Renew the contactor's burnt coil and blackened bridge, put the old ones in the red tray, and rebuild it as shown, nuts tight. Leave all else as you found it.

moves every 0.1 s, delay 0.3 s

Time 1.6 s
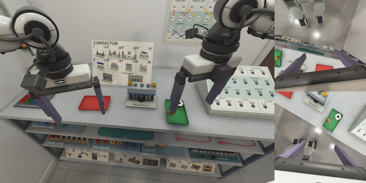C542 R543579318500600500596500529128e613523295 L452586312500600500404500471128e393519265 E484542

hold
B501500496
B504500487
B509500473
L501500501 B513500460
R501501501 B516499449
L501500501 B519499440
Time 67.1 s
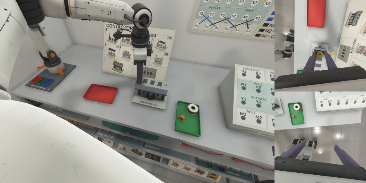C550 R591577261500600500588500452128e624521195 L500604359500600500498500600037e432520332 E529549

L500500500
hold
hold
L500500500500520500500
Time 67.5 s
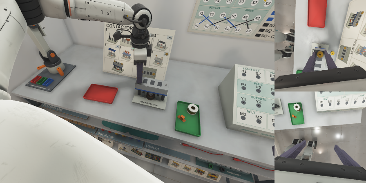C550 R591577261500600500588500452128e624521195 L500604359500600500498500600037e432520332 E529549

L500500500500540500500
L500500500500549500500
L500500500500553500500
L500500500500555500500e499501500
L500500500501555500500
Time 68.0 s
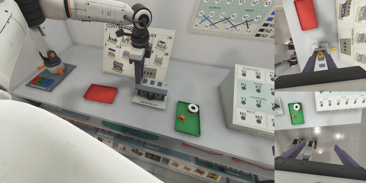C550 R591577261500600500588500452128e624521195 L500604359500600500554500584037e431522332 E529549

L500500500501555500500
L500501500500555500500
L500500501500555500500
L500500500500555500500
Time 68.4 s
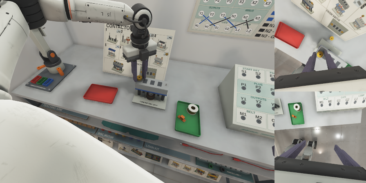C550 R591577261500600500588500452128e624521195 L500604358500600500599500516037e431523332 E529549

L500500500500555500500
L500500500500555500500e500501500
L500500500500555500500
L500499500500555500500
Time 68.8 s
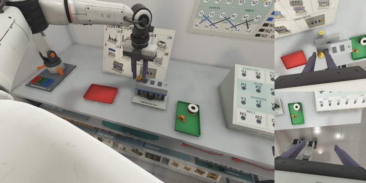C550 R591577261500600500588500452128e624521195 L500604359500600500584500446037e430526333 E529549

L500500500500555500500
L500500500500555500500
L500501500500555500500e500500500
L500501500500555500500
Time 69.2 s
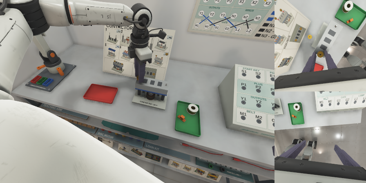C550 R591577261500600500588500452128e624521195 L500604359500600500516500401037e430527333 E529549

L500500500500555500500
L500500500500553500463
L500500500500543500500
L500500500500530500500
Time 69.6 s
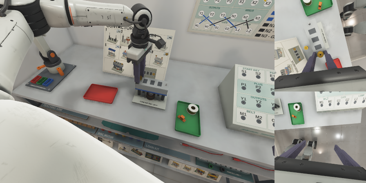C550 R591577261500600500588500452128e624521195 L500604359500600500430500429037e430528333 E529549

L500500500500516500500
hold
hold
hold
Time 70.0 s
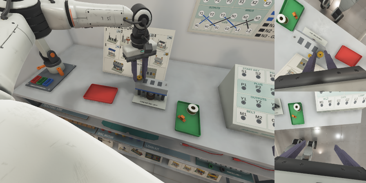C550 R591577261500600500588500452128e624521195 L500604359500600500408500461026e430529333 E529549

hold
L500500500500481500500
L500500500500461500500e500494499
L500500500500451500500
L500500500500447500500
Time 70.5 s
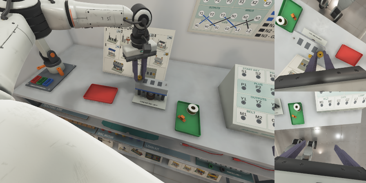C550 R591577261500600500588500452128e624521195 L500604359500600500413500450025e430529333 E529549

L500500500500445500500
L501500500500445500500
L501500500500445500500
L501500500500446500500e501494499
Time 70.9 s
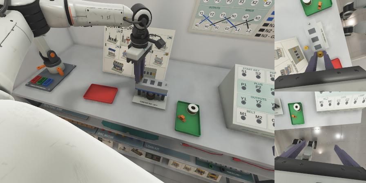C550 R591577261500600500588500452128e624521195 L500604359500600500474500403025e430528333 E529549

L501500500500446500500
L501500501500445500500
L500500501500445500500
L500500501500445500500
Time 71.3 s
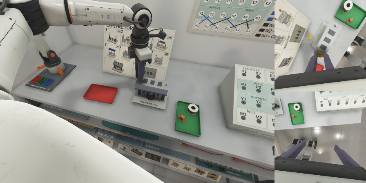C550 R591576261500600500588500452128e624521195 L500604358500600500562500422025e431526333 E529549

L500500501500445500500e501494499
L500500501500445500500
L500500501500445500500
L500500501500445500500
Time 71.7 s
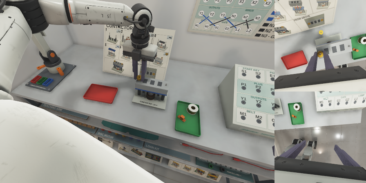C550 R591577261500600500588500452128e624521195 L500604358500600500600500493025e431524332 E529549

L500500501500446500500
L500500501500446500500e502493499
L500500500500445500500
L500499500501447500500
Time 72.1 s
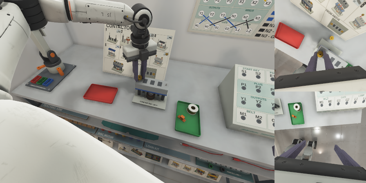C550 R591577261500600500588500452128e624521195 L500604358500600500572500569025e431523332 E529549

L500498500500457500500
L500497500500470500500
L500498500500484500500
L500499500
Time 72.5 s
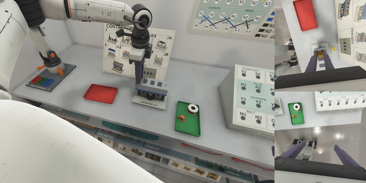C550 R591577261500600500588500452128e624521195 L500604359500600500509500600025e432521332 E529549

hold
hold
L498491500
L495485500
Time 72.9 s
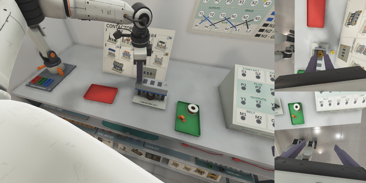C550 R591577261500600500588500452128e624521195 L500604359500600500501500600025e432520332 E529549

L486489502500503500500
L476499503500505500500
L468517504499509500500
L466535504499513501500e477514497
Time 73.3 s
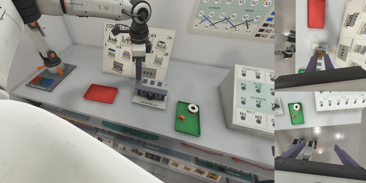C550 R591577261500600500588500452128e624521195 L496599359500600501504499600025e428519331 E529549

L472551503500515501500e484518499
L481557503501515500500
L488556501500513500500
L494549501500510500500
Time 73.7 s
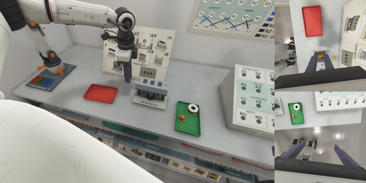C550 R591577261500600500588500452128e624521195 L484613360500600500520500598025e419525329 E529549

L498535500501506500500
L500521500501502499515
L500509500
hold
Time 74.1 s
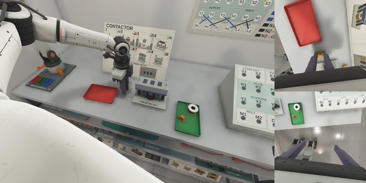C550 R591577261500600500588500452128e624521195 L480634361499600500535501594025e420534331 E529549

hold
hold
hold
L500489500
